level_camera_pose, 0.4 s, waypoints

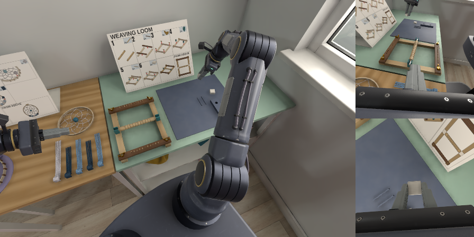R 123 605 686, -41 91 8, 17 -1 99, 26. L -405 521 295, 79 41 45, 50 0 -87, 0. Base. Head -35 56. Camera 702, 0 83 56, 100 0 0
R531651421459591508517499599026 L399630324579541545550500413000 B500500500 E500500

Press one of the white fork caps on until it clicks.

R502651399459591500501500600001
